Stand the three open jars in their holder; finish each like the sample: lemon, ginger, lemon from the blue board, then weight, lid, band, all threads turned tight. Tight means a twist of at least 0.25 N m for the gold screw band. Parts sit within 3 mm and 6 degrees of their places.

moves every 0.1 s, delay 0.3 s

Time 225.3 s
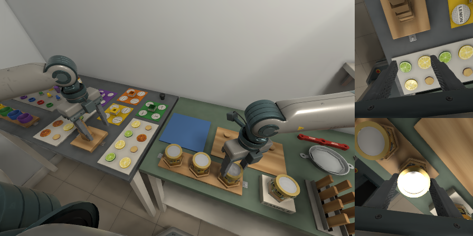C545 R550627308500600500598500519068e629535290 L418616345500600500544500590074e348552298 E520545

R500500498500574500500
R500501499500574500500
R500501499500574500500e500504501
R500501499500574501500
R500501499501574500500e499501501
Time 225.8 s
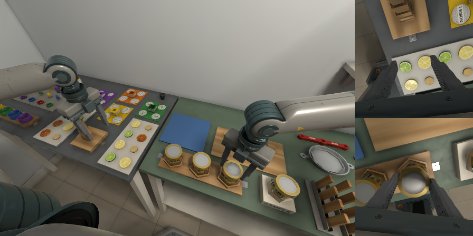C545 R550627308501600500566500425068e629535290 L418616345500600500544500590074e348552298 E520545

R500501499501574500500
R500500499500574500500
R500500499500574500500e501502500
R500500499500574500500
R500500499501574500500
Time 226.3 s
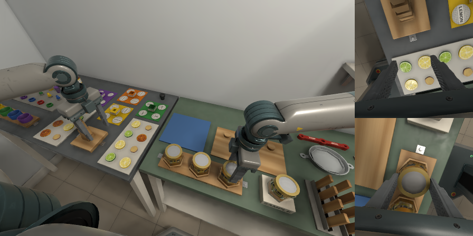C545 R550627308501600500468500405068e629536291 L418616345500600500544500590074e348552298 E520545

R500501499501574500500e501502500
R500501499501574500500
R500500499500574500500e501501500
R500500499500574500500
R500500499500574500500e501503500
